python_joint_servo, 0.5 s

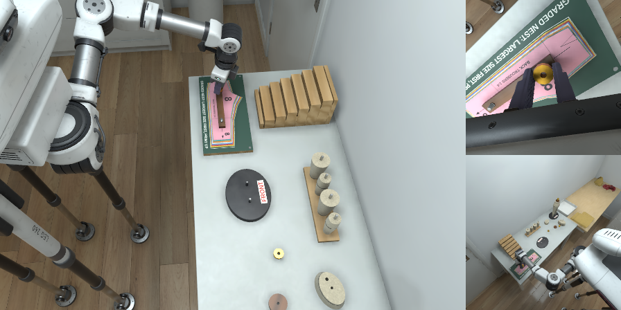R joints -98 110 105 100 76 83 -163, 531 408 72, -18 5 -98, 25 97 0, 27. Torso joints 615. Base. Camera 639 -430 1010, -4 52 -85, 100 8 1
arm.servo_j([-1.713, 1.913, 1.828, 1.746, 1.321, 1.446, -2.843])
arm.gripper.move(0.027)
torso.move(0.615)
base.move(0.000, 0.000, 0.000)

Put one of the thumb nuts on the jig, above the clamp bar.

arm.servo_j([-1.709, 1.899, 1.846, 1.747, 1.337, 1.431, -2.848])
arm.gripper.move(0.000)
